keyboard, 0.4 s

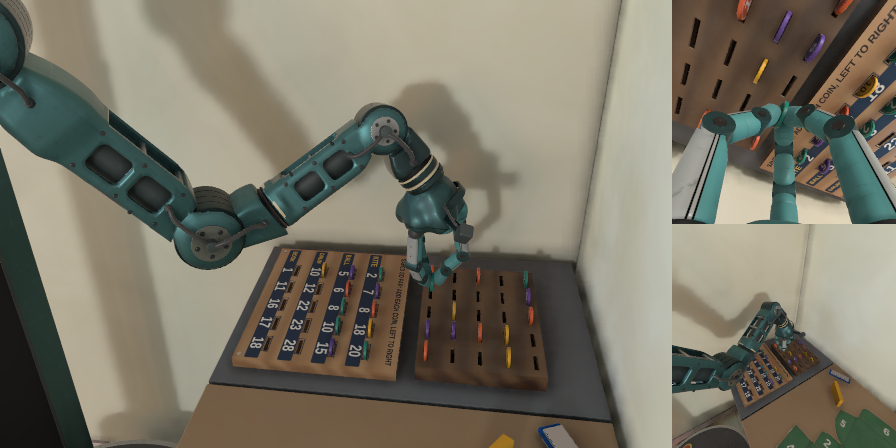R 119 547 809, 1 100 0, -99 1 17, 0, tips 0 -12 152, 6 3 152, -6 3 152. Base. Camera 628, -2 49 87, 100 4 0

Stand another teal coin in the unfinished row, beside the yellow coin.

> a85 w33 z3
